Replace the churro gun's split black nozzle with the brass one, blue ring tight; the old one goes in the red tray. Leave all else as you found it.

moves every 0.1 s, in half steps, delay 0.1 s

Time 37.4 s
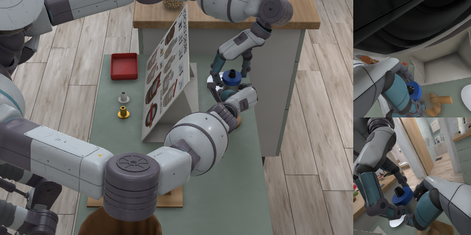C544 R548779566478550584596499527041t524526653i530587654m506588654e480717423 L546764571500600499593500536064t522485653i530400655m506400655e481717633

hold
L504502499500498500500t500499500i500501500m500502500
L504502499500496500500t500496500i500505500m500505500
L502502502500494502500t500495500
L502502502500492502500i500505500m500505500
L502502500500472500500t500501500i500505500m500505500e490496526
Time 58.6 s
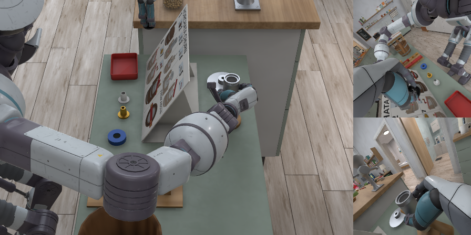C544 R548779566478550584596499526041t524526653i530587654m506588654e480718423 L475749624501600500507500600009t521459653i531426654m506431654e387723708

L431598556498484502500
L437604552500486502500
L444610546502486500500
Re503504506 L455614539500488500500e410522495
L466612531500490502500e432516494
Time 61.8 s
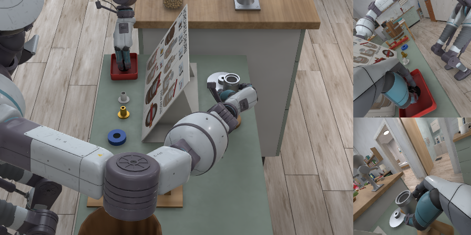C544 R548779566478550584596499526041t524526653i530587654m506588654e480717423 L453806639500600499492501600015t522462653i530423654m505430654e355730708

L502470500t500511500i499489500m501483500
L502452498500502500500t500511500i499488500m500484500
L503442492500504500500t500511500i500489500m500486500e502504502
L503448467500510502500t500509500i500491500m500491500e524502501
L507460434500518502500t500505500i500495500e555498502
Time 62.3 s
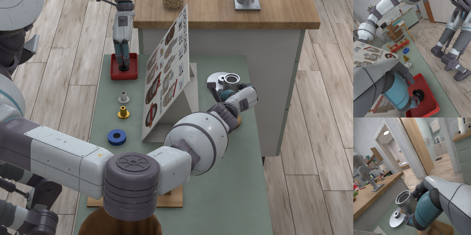C544 R548779566478550584596499527041t524526653i530587654m506588654e480717423 L453796639501600500493500600042t522474653i530410654m506412654e354730708

L508478404500530502500i500499500
L508494388500538500500
L509504379500546500500
L509506378500550500500e659490483
L509510378498552502500e668486472
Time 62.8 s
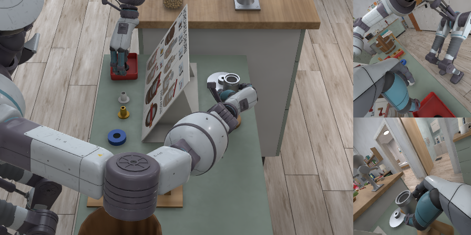C544 R548779566478550584596499527041t524526653i530587654m506588654e480717423 L454791615500600500521499598052t522479653i530406654m506406654e378729709

L509510378498548500500
L509508383498542500500
L508504390498534500500
L506502412498522500500e606496448
L505500439498512500500e569494462
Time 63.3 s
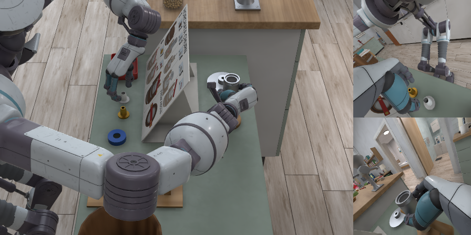C544 R548779566478550584596499527041t524526653i530587654m506588654e480717423 L457793581500600500560500580052t522479653i530406654m506406654e426727695

L504500469e533496479
hold
hold
hold
L502510502t500498500i500501500
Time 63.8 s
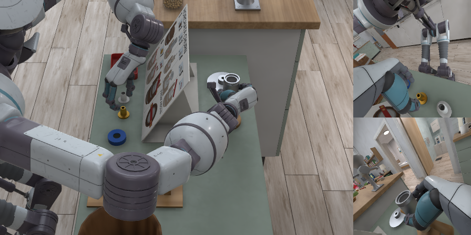C544 R548779566478550584596499527041t524526653i530587654m506588654e480717423 L457792575500600500563500578052t522479653i530406654m506406654e430726693

L503522504500500500500t500494500i500504500m500504500
L503528504i500505500
L503528504
L503528504t500496500i500504500m500504500
L503530504i500504500m500504500
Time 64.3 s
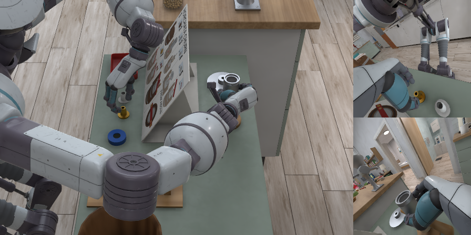C544 R548779566478550584596499527041t524526653i530587654m506588654e480717423 L457797576500600500563500578042t522473653i530411654m506410654e430728693

L504530501t500497500i500504500m500504500e502502502
L504528501t500496500i500504500m500504500e504506497
L504522499i500504500m500504500e502508500
L502520500t500496500i500504500m500504500e502504500
L500516500t499496500i500504500m500504500e502502500
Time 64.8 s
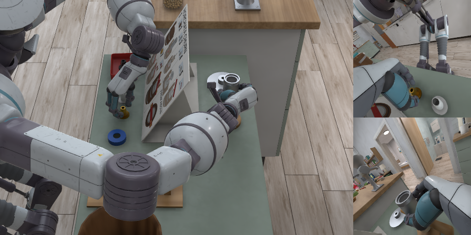C544 R548779566478550584596499527041t524526653i530587654m506588654e480717423 L457804576500600500563500578032t522469653i530416654m506416654e430731693

L502508500t499496500i500504500m500504500e500504500
Lt500496500i500504500m500504500
Lt500496500i500504500m500504500
L502502500t500496500i500504500m500504500
Lt500496500i500504500m500504500
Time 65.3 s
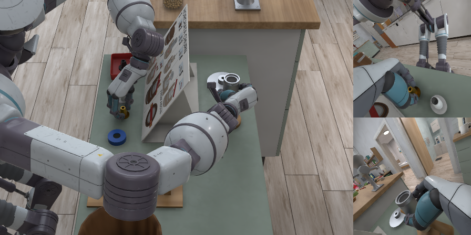C544 R548779566478550584596499527041t524526653i530587654m506588654e480717423 L457806576500600500563500578020t521463653i530422654m506422654e431731692

Lt500501500i500505500m500504500
L502502502t500501500i500499500m500504501
Li500499500m500504501
Lm500505500
Lt500496499i500503499m500501499
